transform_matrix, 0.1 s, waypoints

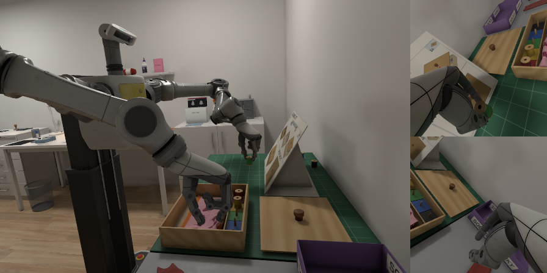R 517 -517 173, 0 0 -100, 94 34 0, 10, tips 16 32 134, 17 69 135, 7 47 80, -11 43 71. L 577 56 117, -1 0 -100, -78 63 1, 11, tips 16 -32 134, 17 -69 135, 7 -48 68, -12 -46 60. Base. Camera 615 -955 430, -21 96 -21, 98 20 -8
right matrix: -0.343 0.939 -0.002 0.517 0.939 0.343 -0.002 -0.517 -0.002 -0.002 -1.000 0.173; gripper: 0.010; thumb: 0.016 0.032 0.134; index: 0.017 0.069 0.135; middle: 0.007 0.047 0.080; ring: -0.011 0.043 0.071
left matrix: -0.629 -0.777 -0.007 0.577 -0.777 0.629 0.002 0.056 0.002 0.007 -1.000 0.117; gripper: 0.011; thumb: 0.016 -0.032 0.134; index: 0.017 -0.069 0.135; middle: 0.007 -0.048 0.068; ring: -0.012 -0.046 0.060
base: 0.000 0.000 0.000

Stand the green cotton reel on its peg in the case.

right matrix: -0.339 0.941 -0.002 0.516 0.941 0.339 -0.001 -0.516 0.000 -0.002 -1.000 0.174; thumb: 0.015 0.031 0.135; index: 0.016 0.070 0.135
left matrix: -0.785 -0.620 -0.006 0.560 -0.620 0.785 -0.001 -0.092 0.005 0.003 -1.000 0.118; gripper: 0.000; thumb: 0.016 -0.045 0.130; index: 0.019 -0.056 0.131
base: 0.001 0.000 0.000
